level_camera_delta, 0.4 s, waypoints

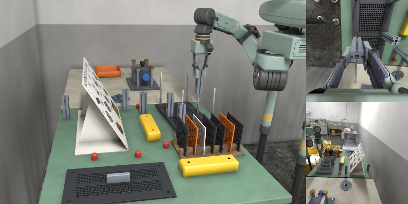R 219 334 1265, 0 100 0, -96 0 -28, 25. Base. Camera 549, 1 35 94, 100 -2 0

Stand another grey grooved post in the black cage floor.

R504542500500500500490 B500500500
